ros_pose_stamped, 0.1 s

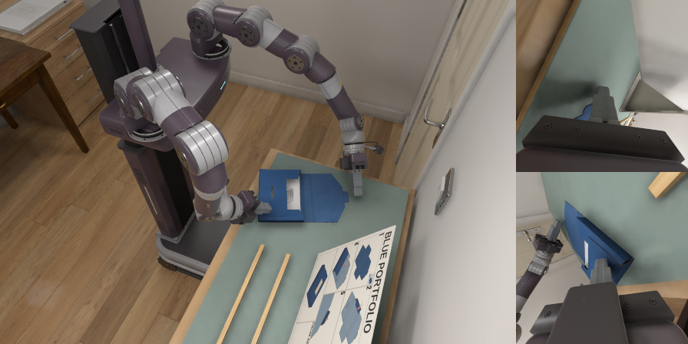R 396 -181 54, 51 61 -61, -40 -47 -79, 0. L 642 -6 32, 36 -70 -62, 28 -55 79, 0. Base. Camera 623 -752 1012, -25 57 -79, 93 37 -2
right_pose: {position: {x: 0.3955, y: -0.1806, z: 0.0541}, orientation: {x: -0.844, y: 0.308, z: -0.149, w: 0.413}}
right_gripper: {position: 0.0000}
left_pose: {position: {x: 0.6416, y: -0.0062, z: 0.0323}, orientation: {x: 0.873, y: 0.213, z: 0.102, w: 0.426}}
left_gripper: {position: 0.0000}
base: {forward: 0.0000, left: 0.0000, turn_left: 0.000}

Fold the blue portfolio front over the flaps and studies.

right_pose: {position: {x: 0.3958, y: -0.1817, z: 0.0522}, orientation: {x: -0.844, y: 0.309, z: -0.150, w: 0.411}}
left_pose: {position: {x: 0.6417, y: -0.0062, z: 0.0252}, orientation: {x: 0.872, y: 0.214, z: 0.104, w: 0.427}}
base: {forward: 0.0000, left: -0.0002, turn_left: 0.000}
